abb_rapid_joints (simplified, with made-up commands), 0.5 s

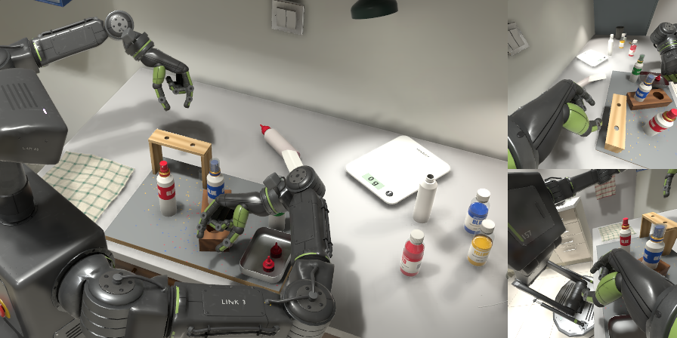R joints 73 41 -74 88 139 -94 -26, 343 -118 120, -78 0 -63, -4 100 4, 23, tips 16 20 124, 15 74 126, 6 43 74, -10 40 66, -21 39 59. L joints 96 54 -87 78 127 -65 -5, 540 207 189, -28 -44 -85, -83 56 -2, 17, tips 15 -24 124, 16 -70 125, 7 -43 74, -10 -40 66, -21 -39 59. Torso joints 271. Base. Camera -291 -846 1187, 53 51 -67, 69 -72 0
T_ROB_R: MoveAbsJ [73.1,41.0,-73.8,87.8,138.7,-94.1,-25.7], v10, fine, tool0;
T_ROB_R: g_MoveTo 23.3;
T_ROB_R: Set_thumb [15.6,20.3,124.1];
T_ROB_R: Set_index [15.1,73.7,125.6];
T_ROB_R: Set_middle [6.2,43.4,74.2];
T_ROB_R: Set_ring [-9.5,40.3,65.6];
T_ROB_R: Set_little [-21.3,38.9,59.5];
T_ROB_L: MoveAbsJ [96.0,53.9,-86.6,78.1,126.8,-64.6,-4.9], v10, fine, tool0;
T_ROB_L: g_MoveTo 17.4;
T_ROB_L: Set_thumb [15.1,-24.3,124.2];
T_ROB_L: Set_index [15.5,-70.2,125.2];
T_ROB_L: Set_middle [6.6,-43.1,74.3];
T_ROB_L: Set_ring [-9.8,-40.1,65.7];
T_ROB_L: Set_little [-21.5,-38.8,59.5];
Set_torso [270.6];
Set_base [0.0,0.0,0.0];

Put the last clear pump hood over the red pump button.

T_ROB_R: MoveAbsJ [73.3,41.1,-73.7,88.0,138.9,-94.1,-25.4], v10, fine, tool0;
T_ROB_R: g_MoveTo 23.2;
T_ROB_R: Set_thumb [15.6,19.8,124.1];
T_ROB_R: Set_middle [6.2,43.6,74.5];
T_ROB_R: Set_ring [-9.6,39.6,64.9];
T_ROB_R: Set_little [-20.9,38.9,59.0];
T_ROB_L: MoveAbsJ [80.5,48.4,-86.7,68.3,140.6,-56.9,-13.3], v300, fine, tool0;
T_ROB_L: g_MoveTo 17.0;
T_ROB_L: Set_thumb [15.1,-24.4,124.2];
T_ROB_L: Set_index [15.5,-70.1,125.2];
T_ROB_L: Set_middle [6.6,-43.2,74.5];
T_ROB_L: Set_ring [-9.8,-40.0,65.3];
T_ROB_L: Set_little [-20.7,-39.0,59.8];
Set_torso [267.9];
